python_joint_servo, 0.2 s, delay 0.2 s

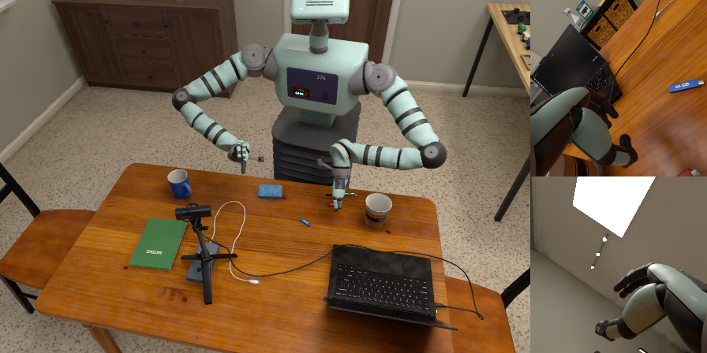R joints 59 58 -85 117 74 89 -75, 500 -100 332, 90 44 1, -1 1 100, 48, tips 12 9 104, 18 69 105, 3 70 106. L joints 50 56 -83 136 52 -116 150, 344 178 73, 0 0 -100, -96 -28 0, 17, tips 13 -19 90, 14 -61 91, 5 -37 63. Torso joints 265. Base. Camera 1311 330 1151, -66 -29 -69, -37 93 -4
right.servo_j([1.037, 1.007, -1.481, 2.040, 1.287, 1.560, -1.316])
right.gripper.move(0.048)
right.move_thumb(0.012, 0.009, 0.104)
right.move_index(0.018, 0.069, 0.105)
right.move_middle(0.003, 0.070, 0.106)
left.servo_j([0.867, 0.971, -1.451, 2.366, 0.905, -2.029, 2.617])
left.gripper.move(0.017)
left.move_thumb(0.013, -0.019, 0.090)
left.move_index(0.014, -0.061, 0.091)
left.move_middle(0.005, -0.037, 0.063)
torso.move(0.265)
base.move(0.000, 0.000, 0.000)

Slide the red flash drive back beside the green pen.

right.servo_j([1.039, 1.008, -1.480, 2.042, 1.288, 1.560, -1.317])
right.gripper.move(0.049)
right.move_thumb(0.013, 0.009, 0.104)
right.move_index(0.018, 0.070, 0.105)
left.servo_j([0.625, 0.867, -1.439, 2.376, 0.745, -2.173, 2.648])
left.move_middle(0.006, -0.037, 0.062)
